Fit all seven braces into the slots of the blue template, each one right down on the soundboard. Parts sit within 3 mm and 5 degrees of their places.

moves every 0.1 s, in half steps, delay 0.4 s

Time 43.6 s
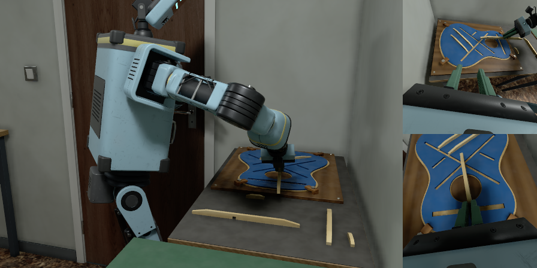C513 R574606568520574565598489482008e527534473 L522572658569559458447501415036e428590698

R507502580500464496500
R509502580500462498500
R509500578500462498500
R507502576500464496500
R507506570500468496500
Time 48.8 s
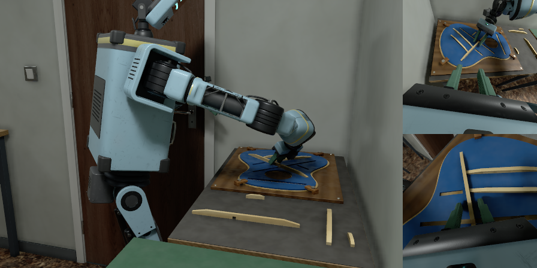C513 R579614612466574558586500550036e549551525 L522572658569559458447501415036e428590698

R502452500
R500466500
R500478500
hold
hold
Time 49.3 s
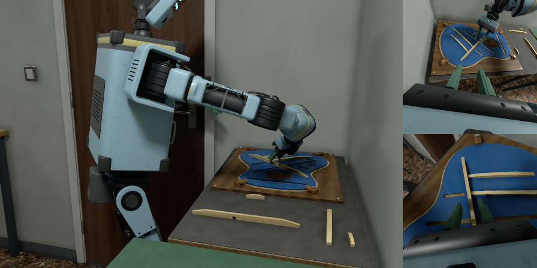C513 R579606612466574558586500550036e551545523 L522572658569558458447501415036e428590698

hold
B497499500
B489495500
B477490500
B465485500
B455482501
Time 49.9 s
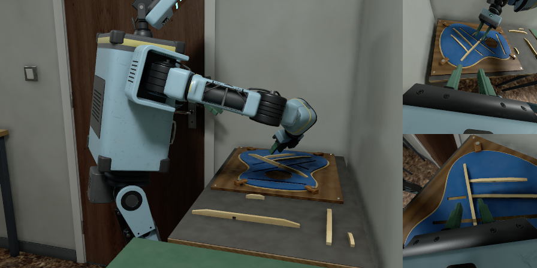C513 R579603612466574558586500550036e551544522 L522572658569559458447501415036e427590698

B448479501
B444476501
B442475501
B443476501
B447478500
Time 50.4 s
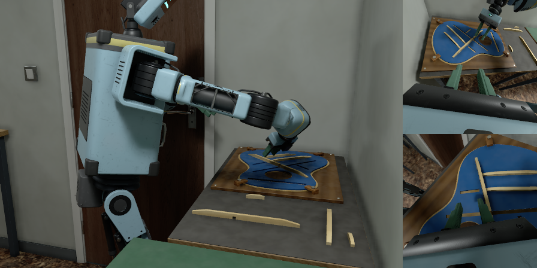C513 R568603601466574558586500551036e541544511 L512572648569559458447501415036e417590687

R502500502 B453480500
B461484500
B471488501
B483493500
hold
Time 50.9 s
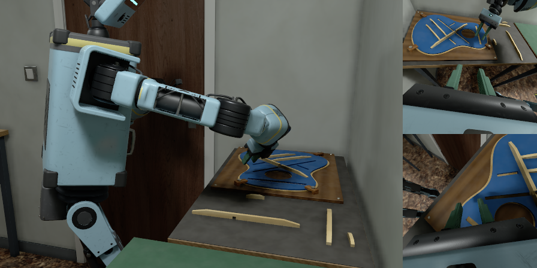C513 R543602575466574558586500551036e514544484 L486572622569558458448501415036e390590659

hold
hold
hold
hold
hold
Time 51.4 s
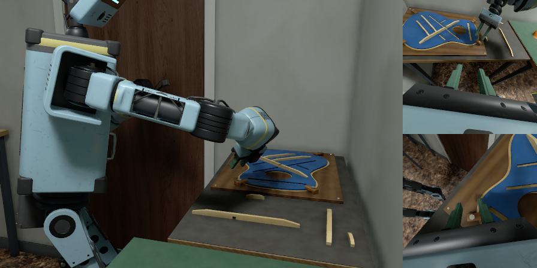C513 R535602567466574558586500551036e508544477 L478572613570558458448501415036e383590653

hold
hold
hold
hold
R496500510504502500500
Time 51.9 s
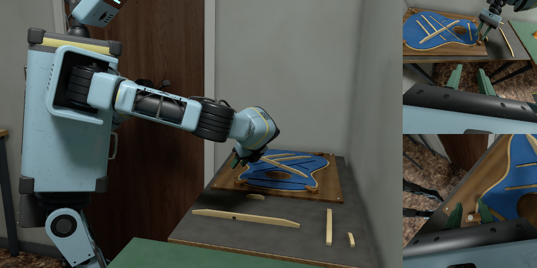C513 R535603567466574558586500551036e508544478 L478572614569559458448501415036e384590653

R493502522510506500500
R486504537520510501500
R482504549526514499500
R479502553530518499500
R481496553530520501500
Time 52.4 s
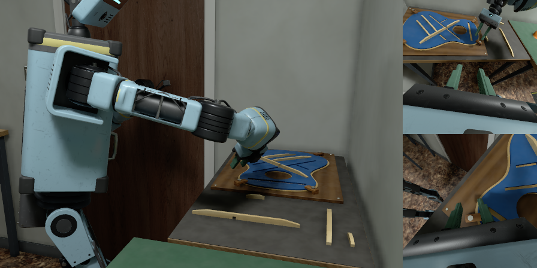C513 R535603568466573559586500550036e508544477 L478572614569559458448501415036e384590653

R486494547530522501500
R488490543530522501500
R492490534528524503500
R495486530526526503500
R499484524524526503500
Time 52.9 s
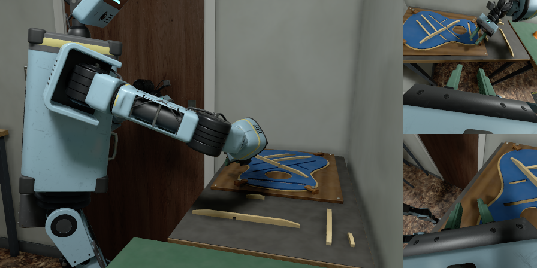C513 R531603582477555580593489534036e503555475 L478572614569559458448501415036e384590653

R501484518522526503500
R506486510522528505500
R508486504522530505500
R510488498520530505500
R512486495518532507500
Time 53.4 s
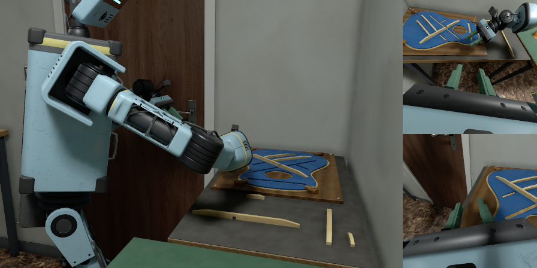C513 R530600590497534594599486509036e498564471 L478572614569559458448501415036e384590653

R515488489516532507500
R515492483514532507500
R515496475514534509500
R517496469514536509500
R518500463510536508500
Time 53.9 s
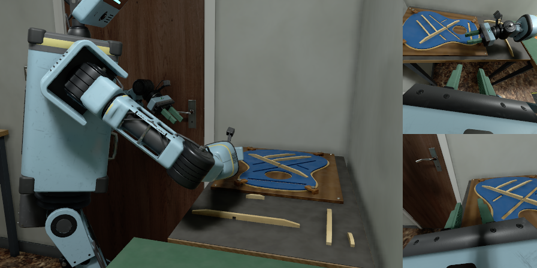C513 R532596590523518596597492478036e492571467 L478572614569559458448501415036e384590653

R516502459508536510500
R514506453508536510500
R512510449506536510500
R513510445506536510500
R511512446504532510500
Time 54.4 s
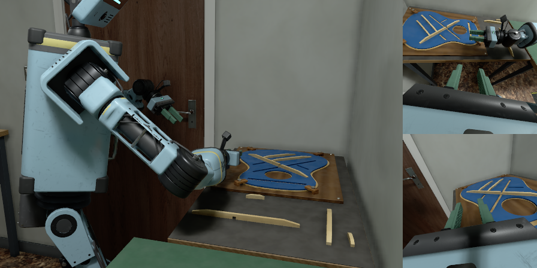C513 R537596582551511585585503448036e488574462 L478572614569559458448501415036e384590653

R504510466502520508500
hold
hold
hold
hold
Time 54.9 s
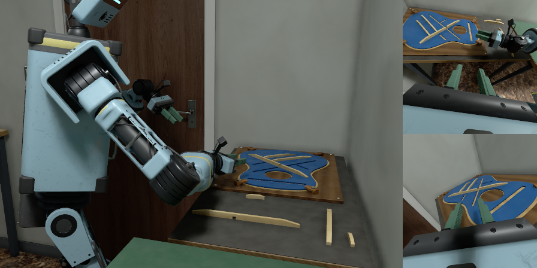C513 R540599569573513567566512426036e484577458 L478572614569559458448501415036e384590653

hold
R501508472500514506500
R501516444500528510500
R497520432497534512500
R495518430497534514500
R491514430497534516500
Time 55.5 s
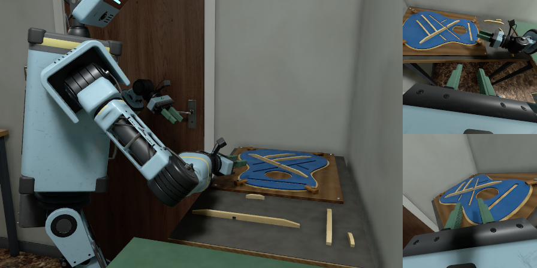C513 R540599567575514564563514423036e483577457 L478572614569559458448501415036e384590653

R487512429495532516500
R483508427493532514500
R480504425493532514500
R476502425493532516500
R474500423493532516500
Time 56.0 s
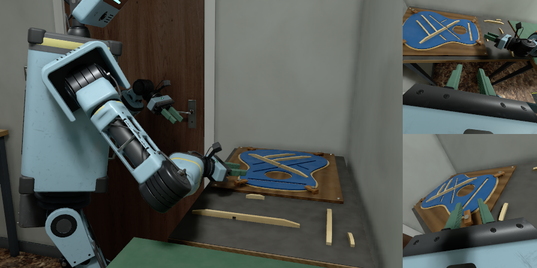C513 R538604548588526538535518408036e478578452 L478572614569559458448501415036e384590653

R468502422491530518500
R462500422489530518500
R458502422489530518500
R456506424489530518500
R453512428489530518500
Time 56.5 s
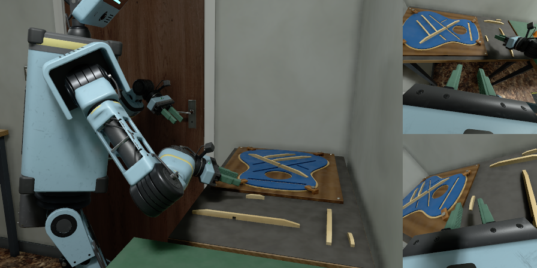C513 R531605528591541510504515401036e473578446 L478572614569559458448501415036e384590653

R455516436489528516500
R468524454493520512500
R481530473496512508500
R491528488
R496520498
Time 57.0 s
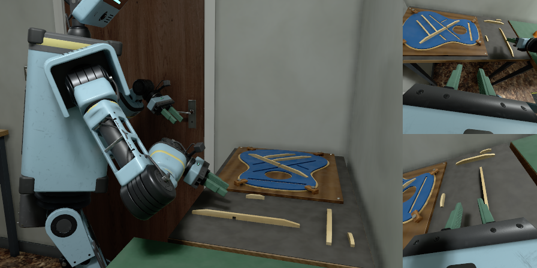C513 R519606508582555482476503403036e469577441 L478572614569559458448501415036e384590653

R500510500
hold
hold
hold
hold
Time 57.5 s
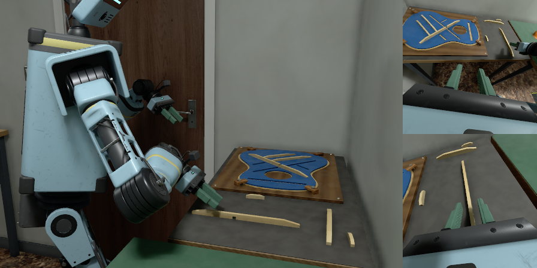C513 R515612502577558474469499405036e467578440 L478572614569559458448501415036e384590653

R506506500
R514512499
R520520499502498500500
R520526499
R512524499500498498500
R504516500
hold
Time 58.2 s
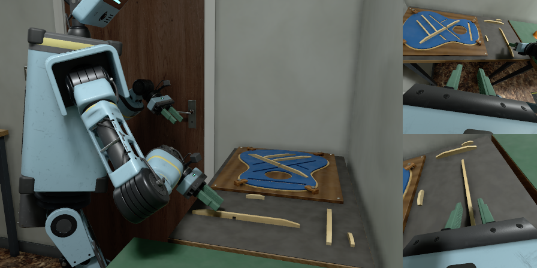C513 R517615502577558474469499405036e467578440 L478572614569559458448501415036e384590653

R500502500
R500500500500500502464
hold
hold
hold
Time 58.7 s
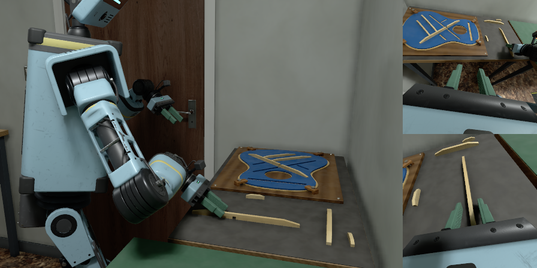C513 R520619502578557475470500405036e466578440 L478572614569559458448501415036e384590653

hold
hold
hold
hold
R500490500
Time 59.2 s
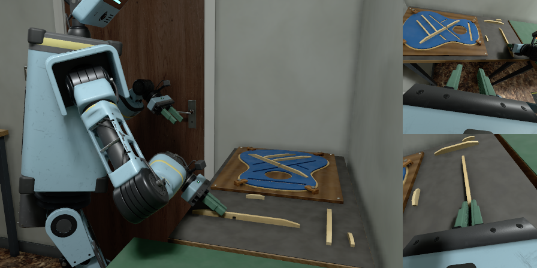C513 R520619502578558475470500405008e467578440 L478572614569559458448501415036e384590653

R500476500
R502458500
R506446504500498498500
R515448521502496498500
R526458543502492500500
R541476568502486500500
R552492587504480498500
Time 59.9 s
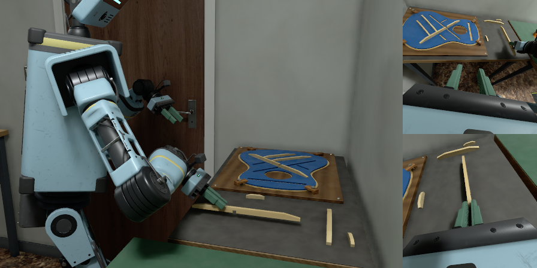C513 R520611503578558476471500404008e468576439 L478572614569559458448501415036e384590653

R555500597504478498500
R557500599506478498500
R557502599506478500500
R557502599504478500500
R557502601504478500500
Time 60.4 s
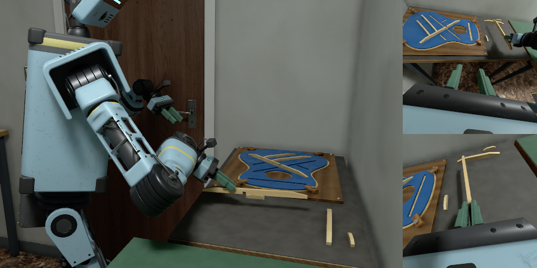C513 R531605521581558488484503401008e476580452 L478572614569559458448501415036e384590653

R555502599506478500500
R555502599506478500500
R555502599506478500500
R555502601506478500500
R555502599504478500500
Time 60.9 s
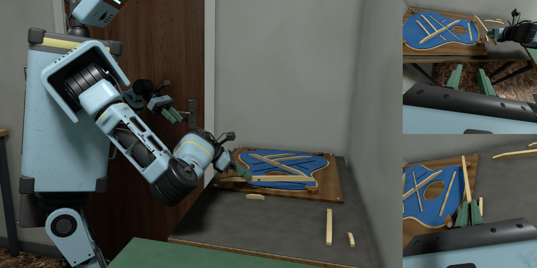C513 R547605548581558507503508400008e485580470 L478572614569559458448501415036e384590653

R555502599504478502500
R553502599504478502500
R553502599504478502500
R554504595504478502500
R546506582504482502500
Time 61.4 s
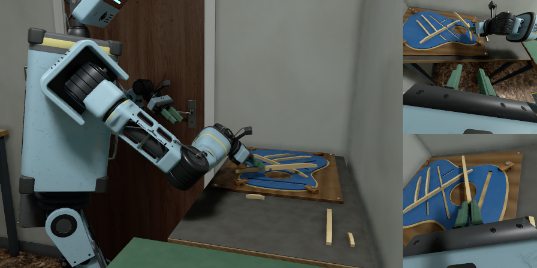C513 R563605574577558525522512403008e492576489 L478572614569559458448501415036e384590653

R537510566504486500500
R522514541502490500500
R509514518
hold
hold
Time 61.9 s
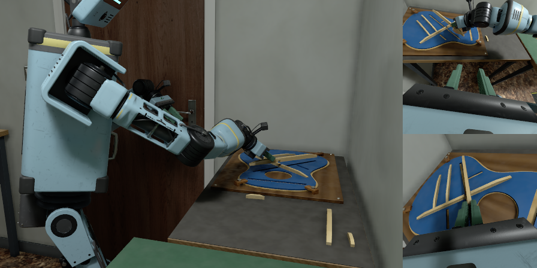C513 R576606597571558540538516409008e495567511 L478572614569559458448501415036e384590653

hold
hold
hold
hold
hold
R502502500502500500500
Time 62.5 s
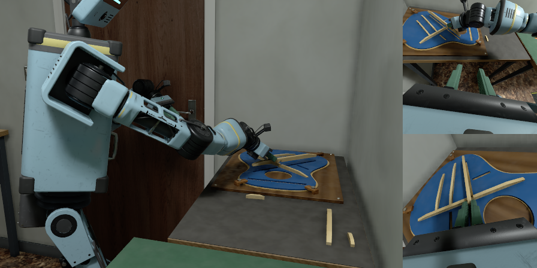C513 R577608600570558542540517410008e494566515 L478572614569559458448501415036e384590653

R504504500504500500500
R504506500504498500500
R504508500504498500500
R502510500
R500512502
R500510502
R500508500
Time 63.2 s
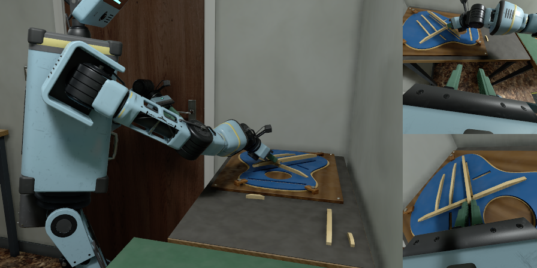C513 R578609600570557544540519411008e494566515 L478572614569559458448501415036e384590653

hold
hold
R498506500
hold
hold
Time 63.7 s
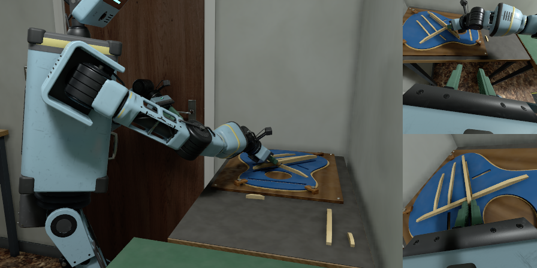C513 R578611600570556544541520411008e493566515 L478572614569559458448501415036e383590653

R500504500
R500500500
R498494500
R498486500
R500484500
R500490500
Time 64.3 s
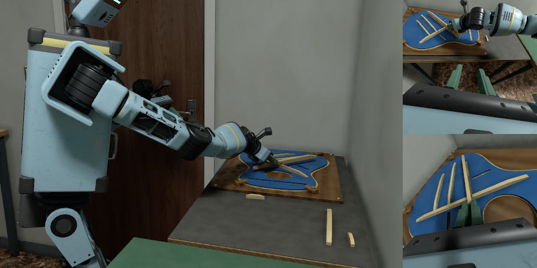C513 R578611600570556544540520411008e494566515 L478572614569559458448501415036e383590653

R500496500
hold
hold
hold
hold
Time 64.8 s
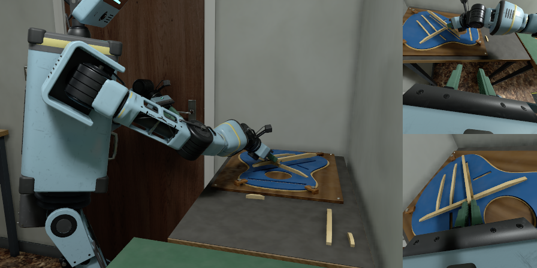C513 R577608600570557544541519411008e494566514 L478572614569559458448501415036e384590653

R500502500500500502500
hold
R502504500
R502506498
R500510500498500502500
R498512500
R500510502500500500500
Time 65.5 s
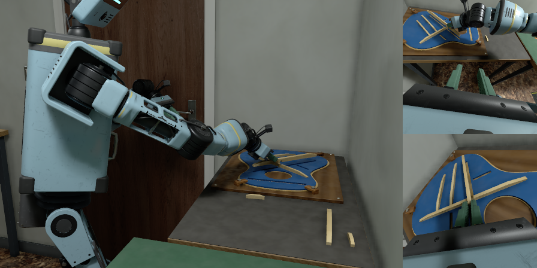C513 R578609600569557544540520411008e494565515 L478572614569559458448501415036e384590653

R500508500
hold
hold
hold
R500502500502500500500
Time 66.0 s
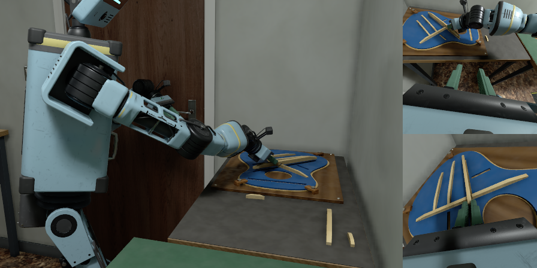C513 R578611600569558544540520410008e494566516 L478572614569559458448501415036e384590653

R500504500
R500506500504500502500
R500508500
R500506498502500502500
R500504498
hold
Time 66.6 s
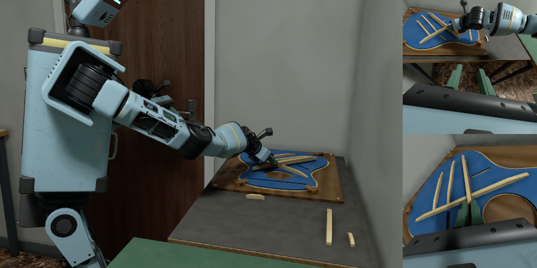C513 R578612600568558545540521411008e494566516 L478572614569559458448501415036e384590653

R500502498498500498500
R500502500494500498500
R500502502492500498500
R500502502492500496500
R500502500494500496500
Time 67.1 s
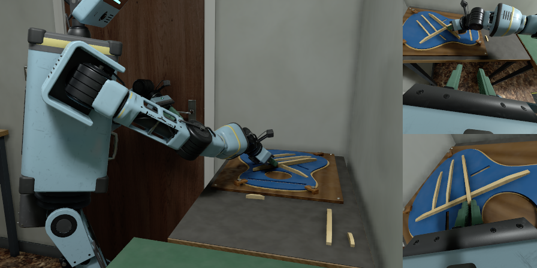C513 R578613599568558545540522411008e493566515 L478572614569559458448501415036e384590653

R500502498496500498500
R500500498496500498500
R500500498492500496500
R502502500490500496500
R500504502488500495500
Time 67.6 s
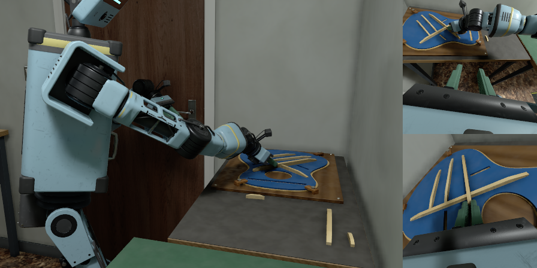C513 R578614599570559541540515410008e493566517 L478572614569559458448501415036e384590653

R500504504488500493500
R500504504490500496500
R498502502494500498500
R498502502
hold
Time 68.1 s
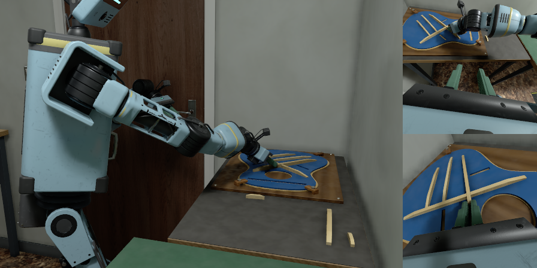C513 R577614600572559536541505409008e492565521 L478572614569559458448501415036e384590653

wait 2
R500498500
hold
R502496500
R502496500
R500496500
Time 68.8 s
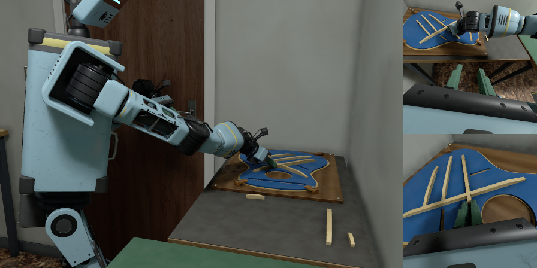C513 R577615600573559534541502409008e492564522 L478572614569559458448501415036e384590653

R498498500500500498500
R498502500
hold
R500504500
hold
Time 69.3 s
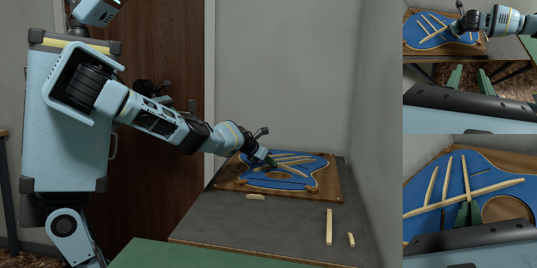C513 R577614600573559534541503409008e492564521 L478572614569559458448501415036e384590653

hold
R500502500
hold
hold
hold
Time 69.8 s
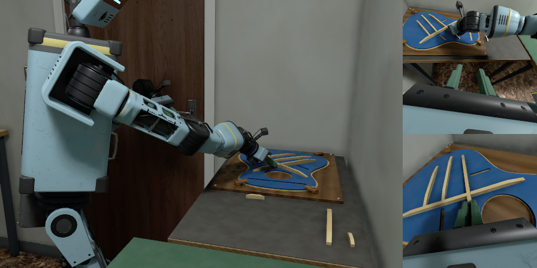C513 R577615600573559534541502409008e492564521 L478572614569559458448501415036e384590653

R500498500500500500528
hold
R500498500
hold
hold
